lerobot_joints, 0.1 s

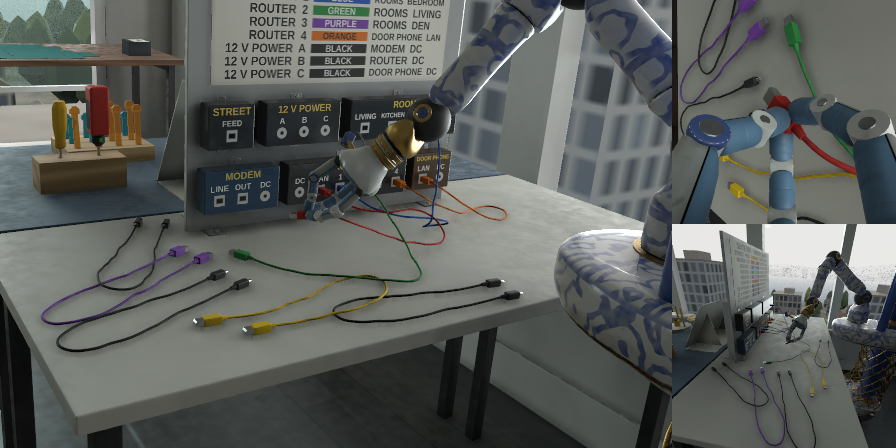R joints -16 44 35 112 6 -13 144, 448 466 913, 31 66 -68, -30 -61 -74, 5, tips 0 -4 143, 12 5 145, -13 5 145. Torso joints 539. Base. Camera -709 979 1315, 85 -41 -32, -41 -91 7
{"j1.pos": -16.0, "j2.pos": 43.5, "j3.pos": 35.2, "j4.pos": 111.8, "j5.pos": 5.5, "j6.pos": -12.9, "j7.pos": 143.9, "grip.pos": 3, "thumb_x.pos": 0.0, "thumb_y.pos": -3.9, "thumb_z.pos": 143.4, "index_x.pos": 12.4, "index_y.pos": 5.3, "index_z.pos": 145.2, "middle_x.pos": -12.7, "middle_y.pos": 4.9, "middle_z.pos": 145.3, "t1.pos": 539.0, "forward.pos": 0.0, "left.pos": 0.0, "turn_left.pos": 0.0}

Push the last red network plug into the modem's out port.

{"j1.pos": -33.1, "j2.pos": 41.1, "j3.pos": 20.3, "j4.pos": 108.3, "j5.pos": 23.8, "j6.pos": -17.6, "j7.pos": 145.5, "grip.pos": 2, "thumb_x.pos": 0.0, "thumb_y.pos": 6.7, "thumb_z.pos": 137.0, "index_x.pos": -10.2, "index_y.pos": -5.2, "index_z.pos": 130.4, "middle_x.pos": 10.0, "middle_y.pos": -4.8, "middle_z.pos": 130.5, "t1.pos": 539.0, "forward.pos": 0.1, "left.pos": 0.0, "turn_left.pos": 0.0}
